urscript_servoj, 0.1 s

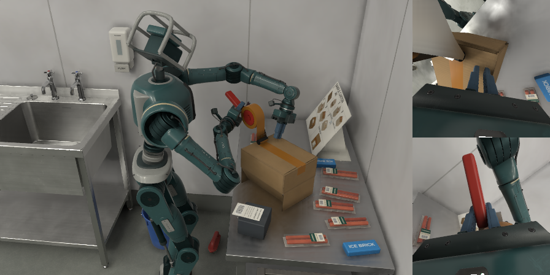R joints 50 21 -85 120 -46 -36 -156, 381 147 324, 53 82 20, 22 -36 91, 22. L joints 93 9 -105 48 125 -86 -24, 542 37 218, -29 -27 -92, 80 46 -39, 11. Torso joints 462. Base. Camera 173 -1542 1174, 2 86 -52, 100 -4 -2
servoj([0.8704, 0.3726, -1.4846, 2.0861, -0.7978, -0.6248, -2.7228]) # right
rq_move(204) # right
servoj([1.6212, 0.1601, -1.8280, 0.8368, 2.1851, -1.5033, -0.4205]) # left
rq_move(229) # left
set_torso([0.462])
set_base([0.000, 0.000, 0.0000])

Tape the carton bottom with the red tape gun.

servoj([0.9881, 0.2589, -1.6657, 2.0287, -0.7947, -0.7727, -2.7379]) # right
rq_move(255) # right
servoj([1.5891, 0.1463, -1.8406, 0.8166, 2.1734, -1.4839, -0.4338]) # left
rq_move(224) # left
set_torso([0.460])
set_base([0.000, 0.000, 0.0004])
